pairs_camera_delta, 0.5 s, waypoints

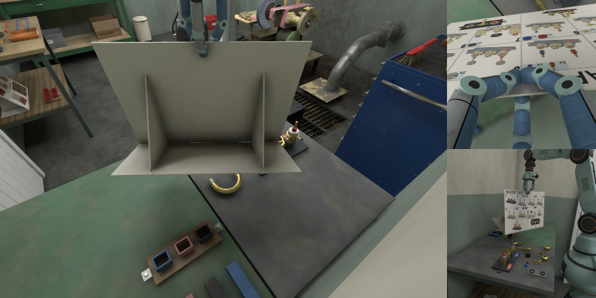R -39 -199 420, -1 69 72, 82 42 -39, 0, tips 0 -6 145, 6 2 145, -8 6 146. Base. Camera 600, 0 -69 -72

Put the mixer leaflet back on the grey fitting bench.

position x=+201 y=+19 z=-10 rotation rx=-0.1 ry=-20.6 rz=-21.7 grip=+30 thumb thumb_x=+0 thumb_y=+23 thumb_z=-16 index index_x=-29 index_y=-15 index_z=-26 middle middle_x=+30 middle_y=-18 middle_z=-26 | base forward=+0 left=+0 turn_left=+0.0
